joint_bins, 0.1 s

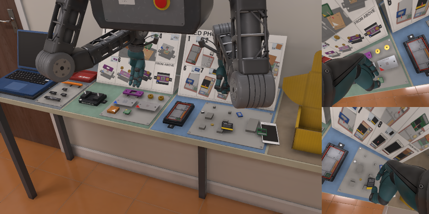R joints -38 14 -21 139 -8 -106 37, 139 -176 128, -65 4 -76, 73 -28 -63, 12, tips 18 28 106, 18 66 107, 6 43 74, -10 40 66. L joints -38 13 -21 139 -8 -106 36, 139 175 127, -65 -3 -76, -73 -26 63, 15, tips 15 -32 124, 21 -62 126, 4 -62 125, -12 -63 122. Torso joints 520. Camera -881 -403 743, 77 36 -54, 38 -92 -7

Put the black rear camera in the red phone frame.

121 134 125 132 123 146 130 31 128 128 128 128 128 128 128 128 128 128 128 128 128 128 128 128 128 128 128 40 128 128 128 128 128 128 128 128 128 128 128 128 128
